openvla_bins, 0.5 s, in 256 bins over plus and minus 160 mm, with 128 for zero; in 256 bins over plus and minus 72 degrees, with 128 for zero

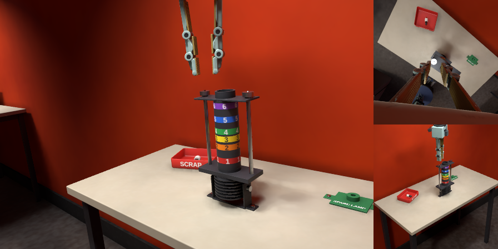R 46 -146 743, 9 97 22, 96 -3 -27, 36. Camera 378, -9 -97 -22

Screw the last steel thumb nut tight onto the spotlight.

164 94 78 124 78 117 52
